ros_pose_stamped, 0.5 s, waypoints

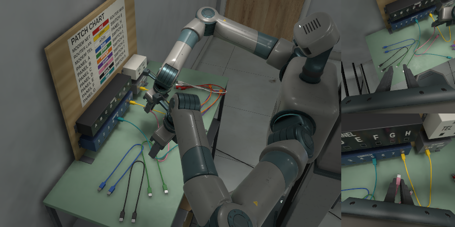R 654 -15 98, 39 -14 -91, -35 -94 0, 14. L 474 336 262, 36 -10 -93, -27 -96 0, 36. Base. Camera 211 977 1054, 24 -70 -67, -94 -34 2
right_pose: {position: {x: 0.6537, y: -0.0152, z: 0.0980}, orientation: {x: 0.962, y: -0.172, z: 0.207, w: 0.036}}
right_gripper: {position: 0.0138}
left_pose: {position: {x: 0.4736, y: 0.3355, z: 0.2618}, orientation: {x: 0.973, y: -0.133, z: 0.188, w: 0.026}}
left_gripper: {position: 0.0360}
base: {forward: 0.0000, left: 0.0000, turn_left: 0.000}

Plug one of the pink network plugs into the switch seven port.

right_pose: {position: {x: 0.7153, y: -0.0220, z: 0.0834}, orientation: {x: 0.978, y: -0.002, z: 0.207, w: -0.002}}
right_gripper: {position: 0.0000}
left_pose: {position: {x: 0.4737, y: 0.3355, z: 0.2617}, orientation: {x: 0.973, y: -0.133, z: 0.188, w: 0.026}}
base: {forward: 0.0001, left: 0.0000, turn_left: 0.000}
